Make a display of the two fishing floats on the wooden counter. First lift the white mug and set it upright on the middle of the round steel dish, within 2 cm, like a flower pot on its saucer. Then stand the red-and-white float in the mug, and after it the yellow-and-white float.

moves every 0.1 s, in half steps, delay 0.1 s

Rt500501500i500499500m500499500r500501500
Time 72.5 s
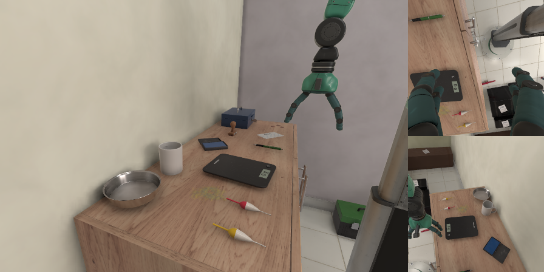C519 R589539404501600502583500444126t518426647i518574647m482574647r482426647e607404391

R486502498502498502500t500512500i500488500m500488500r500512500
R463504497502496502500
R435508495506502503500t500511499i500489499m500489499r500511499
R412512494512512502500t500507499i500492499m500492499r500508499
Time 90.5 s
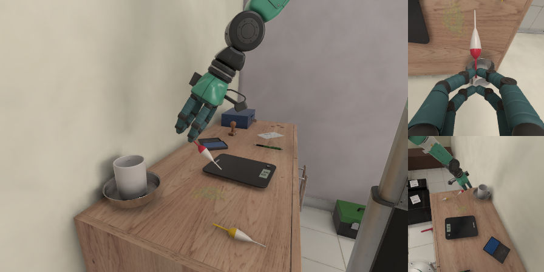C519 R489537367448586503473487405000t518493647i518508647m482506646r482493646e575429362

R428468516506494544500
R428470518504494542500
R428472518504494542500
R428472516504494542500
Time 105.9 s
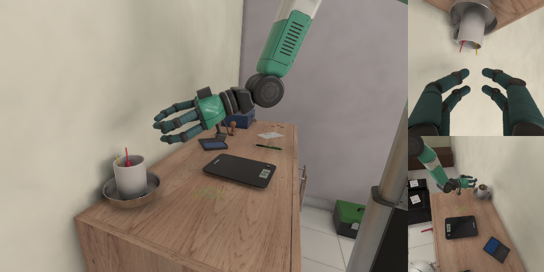C519 R477534363407535492514517403022t518481646i518519646m482519647r482481647e568443365

hold
hold
hold
hold
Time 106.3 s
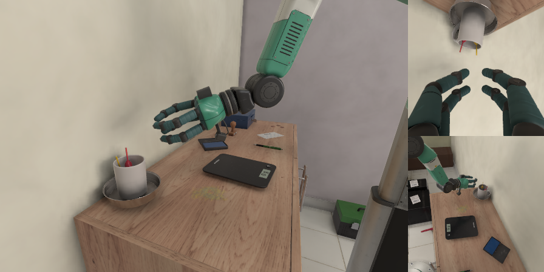C519 R477534363407535492514517403022t518481646i518519646m482519647r482481647e568443365

done
